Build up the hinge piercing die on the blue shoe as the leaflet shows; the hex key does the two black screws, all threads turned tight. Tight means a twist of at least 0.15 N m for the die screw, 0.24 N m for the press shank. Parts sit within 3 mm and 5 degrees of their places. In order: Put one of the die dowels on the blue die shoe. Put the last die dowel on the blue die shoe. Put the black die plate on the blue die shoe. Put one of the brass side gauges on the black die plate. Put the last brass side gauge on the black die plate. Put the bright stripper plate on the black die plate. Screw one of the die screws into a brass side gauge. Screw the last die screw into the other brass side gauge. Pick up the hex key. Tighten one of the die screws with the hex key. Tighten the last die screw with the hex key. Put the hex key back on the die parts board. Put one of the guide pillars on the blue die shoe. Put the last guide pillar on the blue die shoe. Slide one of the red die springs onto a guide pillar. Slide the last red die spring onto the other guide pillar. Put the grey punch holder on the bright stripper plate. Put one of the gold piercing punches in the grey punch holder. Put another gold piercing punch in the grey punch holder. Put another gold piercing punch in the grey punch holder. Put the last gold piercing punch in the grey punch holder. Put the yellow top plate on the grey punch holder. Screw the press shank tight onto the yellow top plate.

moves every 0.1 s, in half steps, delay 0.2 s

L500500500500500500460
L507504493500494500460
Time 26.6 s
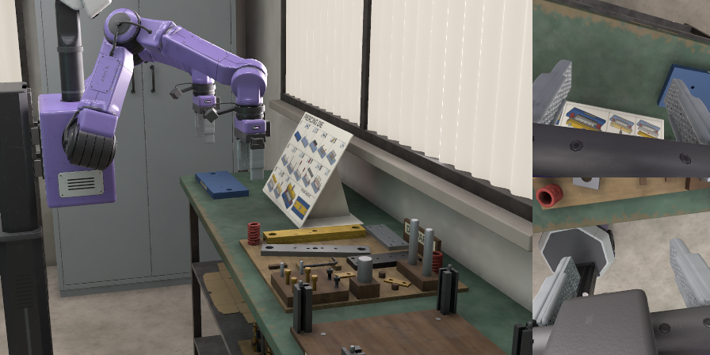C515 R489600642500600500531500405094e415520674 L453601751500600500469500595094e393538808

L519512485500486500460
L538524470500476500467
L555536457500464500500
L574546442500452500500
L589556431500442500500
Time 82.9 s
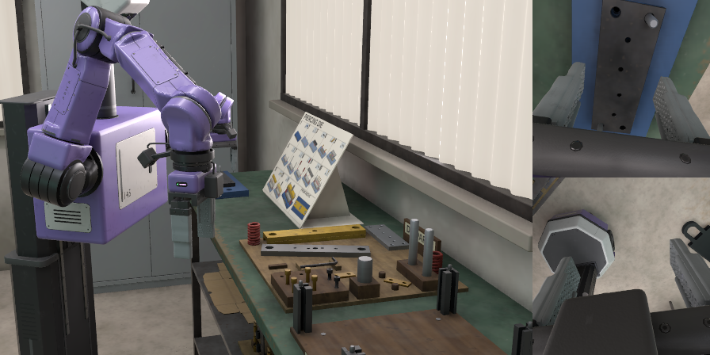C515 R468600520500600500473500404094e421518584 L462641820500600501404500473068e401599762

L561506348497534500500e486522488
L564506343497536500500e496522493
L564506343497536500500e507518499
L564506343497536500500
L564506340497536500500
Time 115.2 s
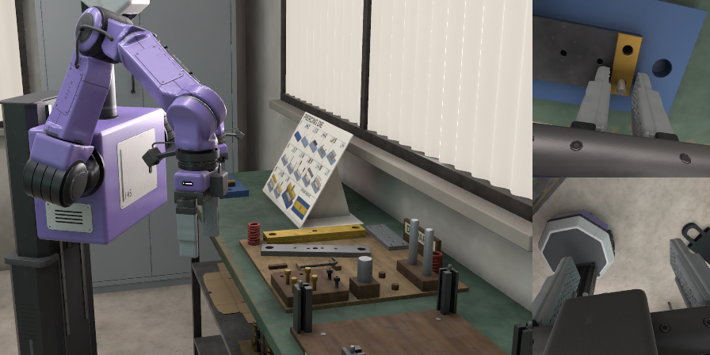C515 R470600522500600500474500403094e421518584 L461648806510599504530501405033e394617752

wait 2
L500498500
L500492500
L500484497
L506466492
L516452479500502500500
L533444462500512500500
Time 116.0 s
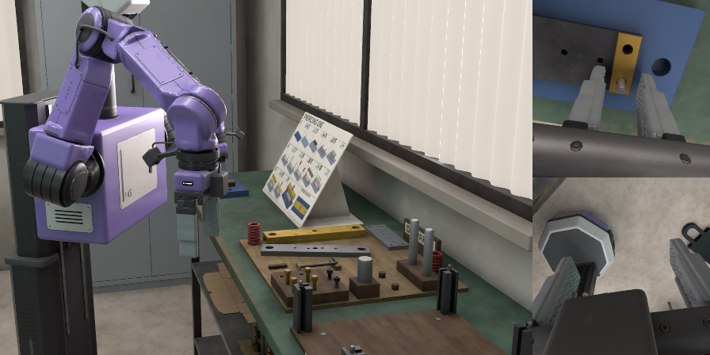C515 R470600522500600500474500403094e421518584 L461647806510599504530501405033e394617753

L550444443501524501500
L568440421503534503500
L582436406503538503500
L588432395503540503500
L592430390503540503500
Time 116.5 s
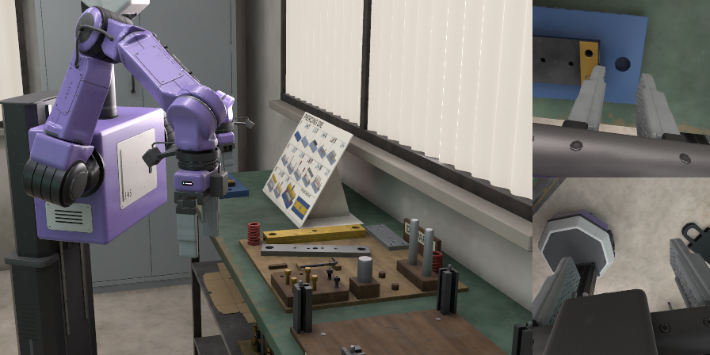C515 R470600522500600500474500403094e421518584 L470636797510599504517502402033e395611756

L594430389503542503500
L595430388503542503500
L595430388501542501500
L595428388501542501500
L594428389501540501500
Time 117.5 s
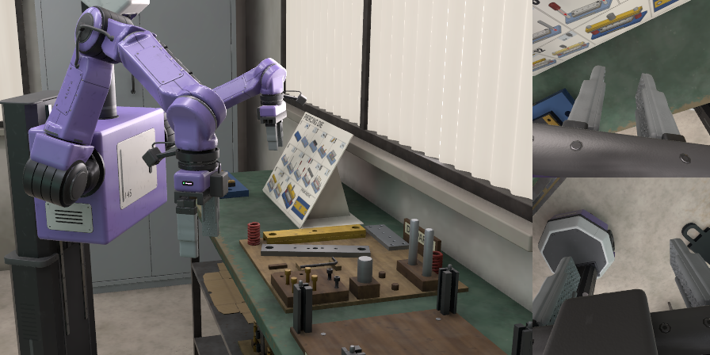C515 R470600522500600500474500403094e421518584 L508607752507600503461506408033e428591769

L597442384501544501500
L600452381501544501500
L601464379501544501500
L604476380501544501500
L605490378503546500500
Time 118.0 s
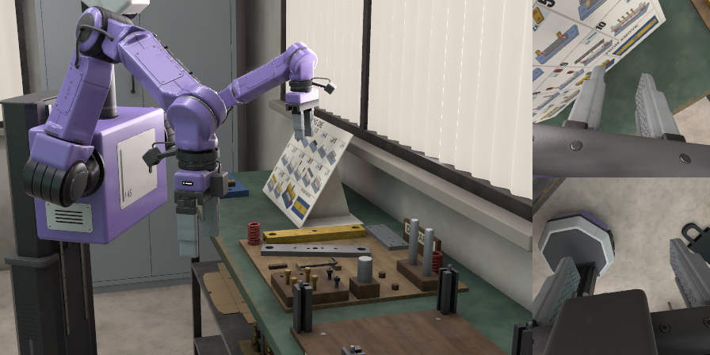C515 R470600522500600500474500403094e421518584 L527596729506600502435506424033e455580763

L605504378503546500500
L605518378503546500500
L604526380501546501500
L599532384500544500500
L593534392500540500500
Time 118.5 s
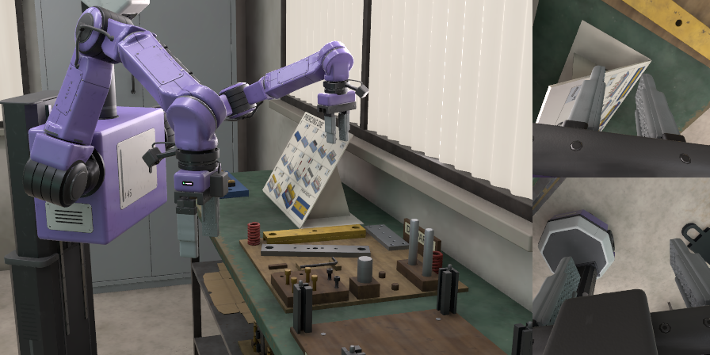C515 R470600522500600500474500403094e421518584 L548595704504600502415505448033e478572746

L582532406500536497500
L568526423500530497500
L550520445500522497500
L534514466500514497500
L520508484
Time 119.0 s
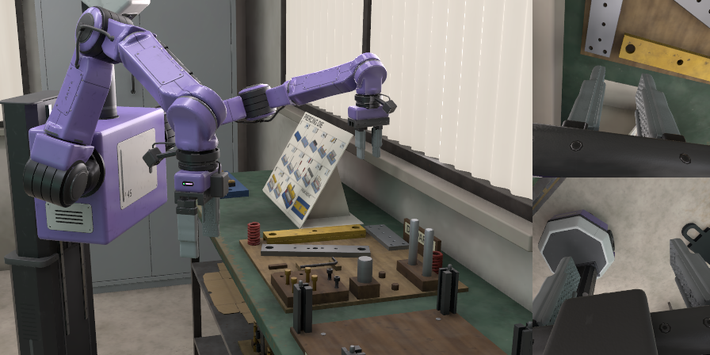C515 R470601521500600500474500403094e421518584 L565601684504600502404504472033e492570724

hold
hold
L500500500500500500500
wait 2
L497518500
L494540500500502500500e499530517
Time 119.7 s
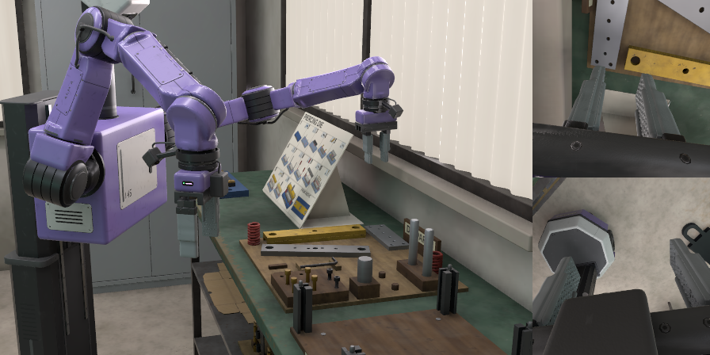C515 R470600522500600500474500403094e421518584 L569602681504600501403505477033e494570718

L492570500e498548527
L493592498499502499500
L494606500
L496610498499502499540
L496610498500500500540
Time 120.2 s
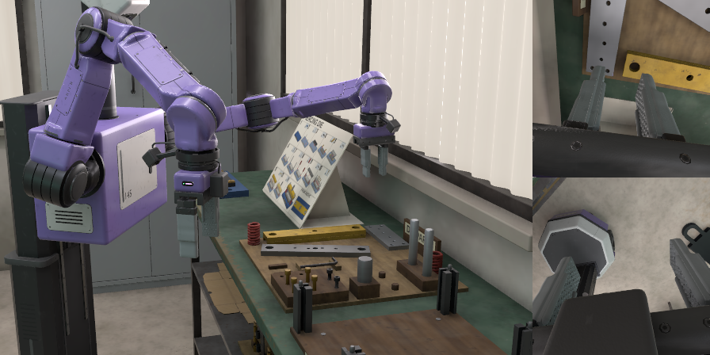C515 R470601522500600500474500403094e421518584 L567614681505600501403505478033e494576721

L497610500500500500540
L497610500500500500523
L500606500
L501592499e496552498
L504576502e497544494
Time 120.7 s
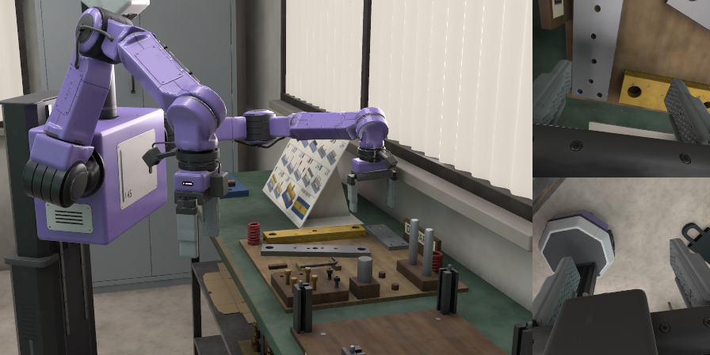C515 R470600522500600500474500403094e421518584 L567636680505600501403505478094e494587724

L508556503e500530492
L513540505
L518528505
L525518507
L528512507
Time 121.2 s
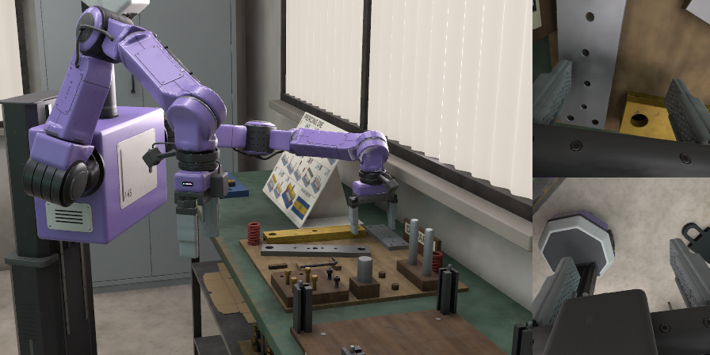C515 R470601522500600500474500403094e422518584 L568649681505600501403505478094e493595723

L527508505
L520504504
L510502502
hold
hold
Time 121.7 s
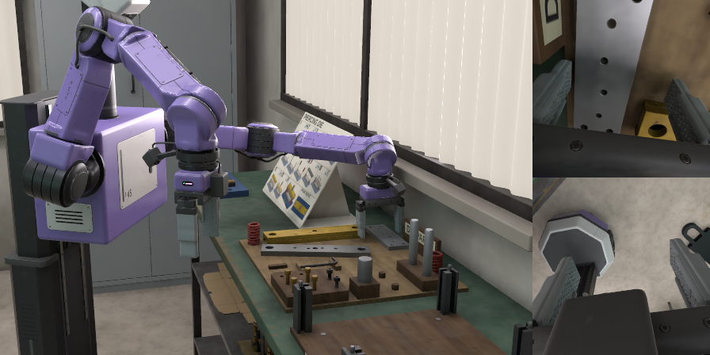C515 R470601522500600500474500403094e421518584 L573652682505600501403505478094e495595718

hold
L500504500
L503510500
L503514500
L503514500
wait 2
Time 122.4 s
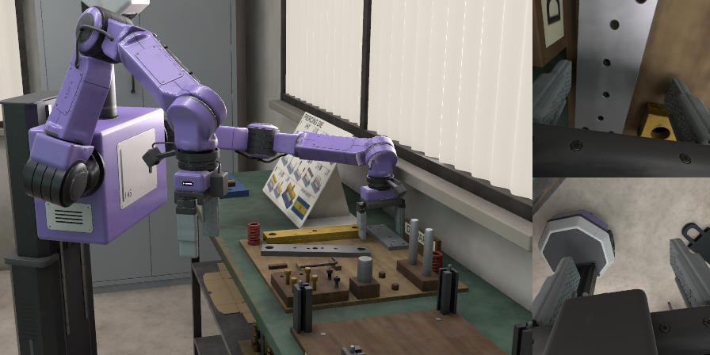C515 R470600522500600500474500403094e421518584 L574653682505600501403505478094e495596718

hold
L500500500500500500460
L500500500500500500460
L500500500500500500460
L496500498500500500460
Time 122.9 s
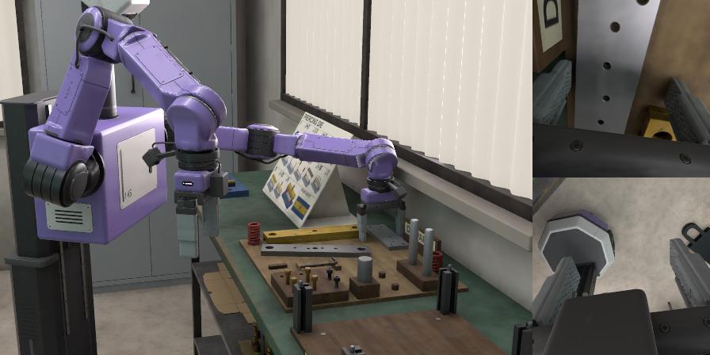C515 R470600522500600500474500403094e421518584 L574654682505600501403505478089e495596717

L497500500500500500490
L497500500500500500490
L499500499500500500490
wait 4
L500486500502498493500
L500472500503498486500
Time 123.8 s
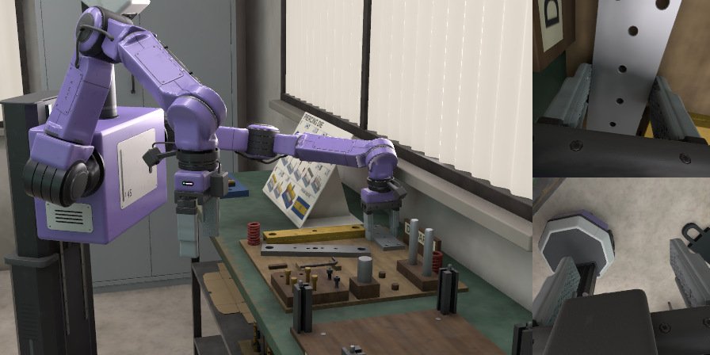C515 R470600522500600500474500403094e421518584 L574654682505600501403505478058e495596717

L500458500505500485500
L496448498502500487500
L485450495
L472454493500500500500
L464462490500500506500
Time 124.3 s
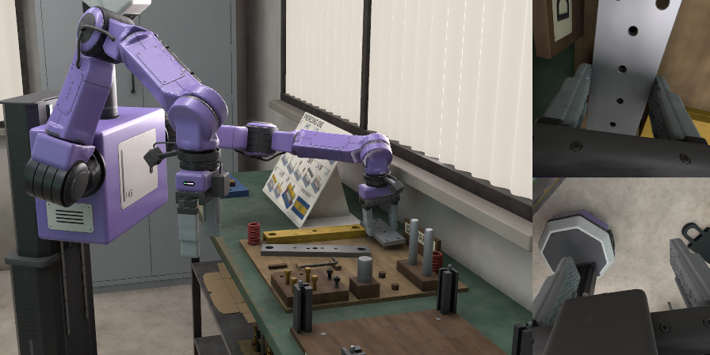C515 R470600522500600500474500403094e421518584 L574649682512599503403513478058e494595721

L458468490500500508500
L455472490497500508500
L451472488
L438472486498500504500
L419470483500498503500e477502543
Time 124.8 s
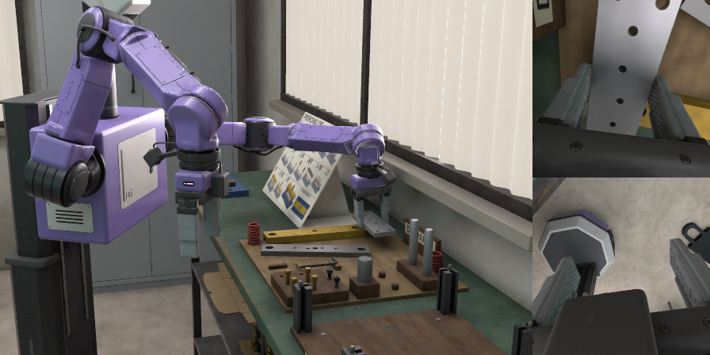C515 R470601522500600500474500403094e421518584 L567644680509600502403509478058e492592726

L393464479e470502553
L371458478e462498562
L358456487499498501500e453490570
L352458508
L361462541500496503500
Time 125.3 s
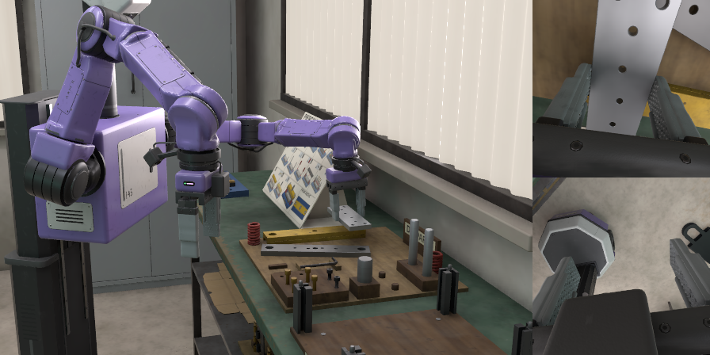C515 R470601522500600500474500403094e422517584 L548638677508600502403508477058e487592735

L374470573
L394478601
L412484617500498503500
L421488633
L424488641
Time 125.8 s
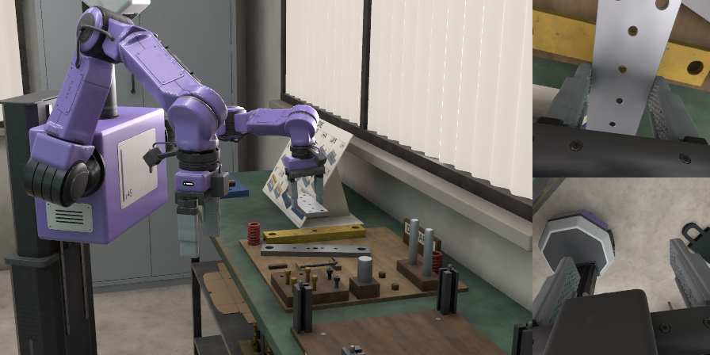C515 R470601522500600500474500403094e422518584 L523632688507600502403507475058e472589752

L423490647501496501500
L423490650
L425492651e328462529
L425492651e333462510
L426494653501498501500e343464495
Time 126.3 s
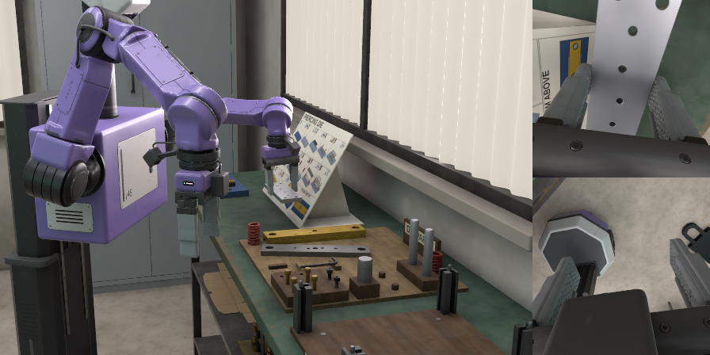C515 R470600522500600500474500403094e422518584 L508631716507600502404507474058e442582767

L427494651e359470483
L429496653e371476475
L429498653500496500500e389476469
L429498656
L430500657
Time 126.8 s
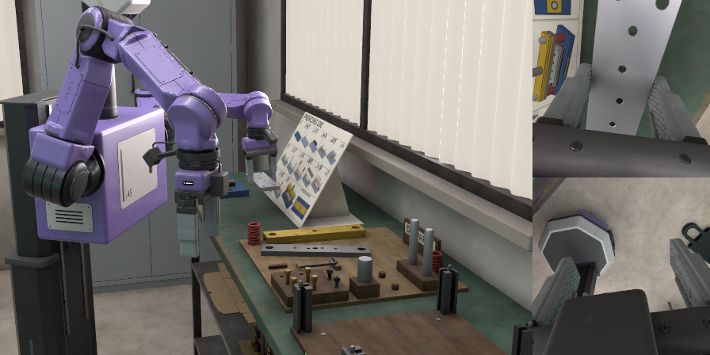C515 R470600522500600500474500403094e421518584 L494632746506600501404506473058e411576767

L432500656501498501500
L430502654
L430502654501498501500
L432502656
L430502657501496501500
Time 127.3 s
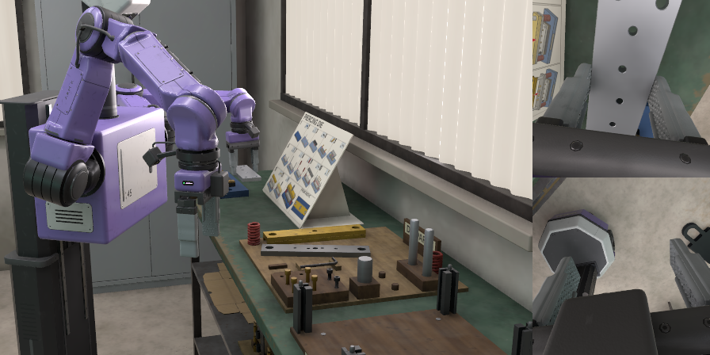C515 R470600522500600500474500403094e421518584 L480633777506600501404506472058e396573761

L430500654
L432500650
L436500640503498500500
L446502621
L455504599503498500500
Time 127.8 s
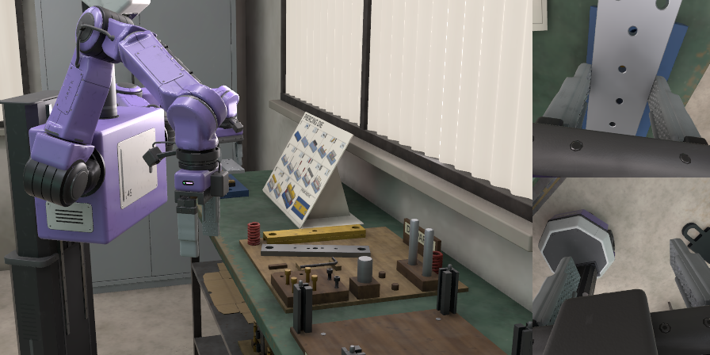C515 R470600522500600500474500403094e421518584 L467635808505600500405505471058e394573760

L469514567
L480520540
L491516519
L495506507
hold
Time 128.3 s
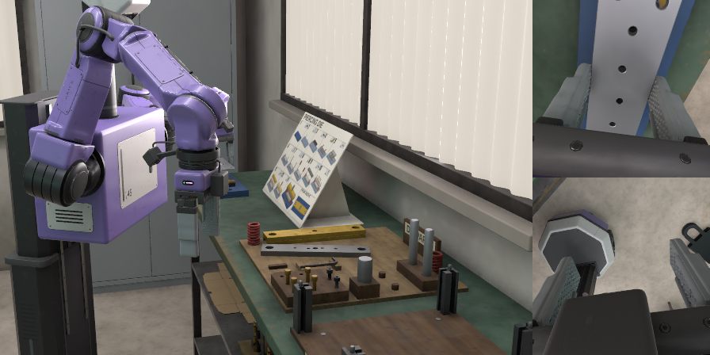C515 R470600522500600500474500403094e421518584 L460639825505600501405505470058e399575763

hold
hold
hold
hold
L497492497
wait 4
